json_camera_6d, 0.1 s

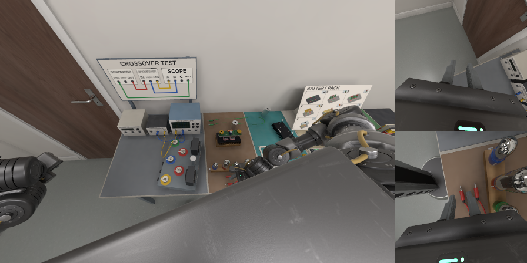R 181 264 689, -35 56 75, -9 -82 56, 26. L -539 138 477, -52 20 83, 52 -69 49, 26. Base. Camera 1620, 0 -57 -82
{"right": {"position": [0.181, 0.264, 0.689], "rotation": [-0.931, -0.131, -0.341, -0.091, -0.820, 0.565], "gripper": 0.026}, "left": {"position": [-0.539, 0.138, 0.477], "rotation": [-0.672, -0.694, -0.258, 0.525, -0.693, 0.495], "gripper": 0.026}, "base": [0.000, 0.000, 0.000]}

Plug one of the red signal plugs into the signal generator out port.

{"right": {"position": [0.181, 0.267, 0.694], "rotation": [-0.932, -0.138, -0.336, -0.082, -0.821, 0.565], "gripper": 0.026}, "left": {"position": [-0.540, 0.138, 0.478], "rotation": [-0.673, -0.694, -0.258, 0.525, -0.693, 0.495], "gripper": 0.026}, "base": [0.000, 0.000, 0.000]}
